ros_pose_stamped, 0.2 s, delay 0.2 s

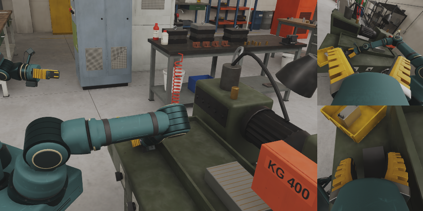R 638 -194 -8, 52 54 -66, 72 -69 0, 65. L 406 100 356, 43 -90 -7, -85 -43 31, 87. Camera -409 -683 732, 84 34 -42, 39 -92 5
right_pose: {position: {x: 0.6383, y: -0.1940, z: -0.0083}, orientation: {x: -0.838, y: -0.357, z: -0.380, w: 0.161}}
right_gripper: {position: 0.0653}
left_pose: {position: {x: 0.4057, y: 0.0998, z: 0.3555}, orientation: {x: 0.673, y: -0.287, z: 0.511, w: 0.451}}
left_gripper: {position: 0.0870}

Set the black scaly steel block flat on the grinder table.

right_pose: {position: {x: 0.6383, y: -0.1940, z: -0.0183}, orientation: {x: -0.838, y: -0.357, z: -0.380, w: 0.161}}
right_gripper: {position: 0.0634}
left_pose: {position: {x: 0.4057, y: 0.0998, z: 0.3556}, orientation: {x: 0.673, y: -0.287, z: 0.511, w: 0.452}}
left_gripper: {position: 0.0872}
